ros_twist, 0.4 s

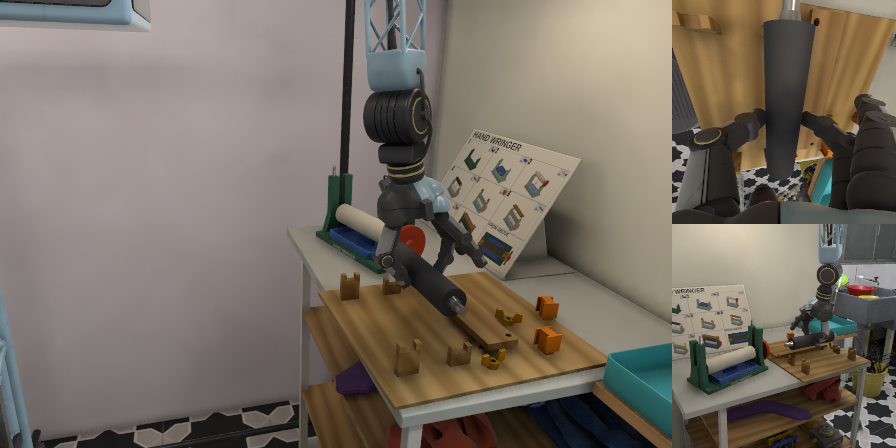R 596 202 104, 25 1 -97, 97 4 25, 43, tips 0 -35 175, 30 100 175, 0 31 177, -30 100 175. Camera 203 -541 471, 28 90 -33, 96 -29 3

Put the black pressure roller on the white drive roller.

twist: {linear: {x: 0.010, y: 0.150, z: 0.167}, angular: {x: 0.03, y: -0.47, z: 0.08}}
gripper: {position: 0.028}
thumb: {thumb_x: 0.000, thumb_y: 0.000, thumb_z: 0.000}
index: {index_x: 0.000, index_y: 0.000, index_z: 0.000}
middle: {middle_x: 0.000, middle_y: 0.000, middle_z: 0.000}
ring: {ring_x: 0.000, ring_y: 0.000, ring_z: 0.000}
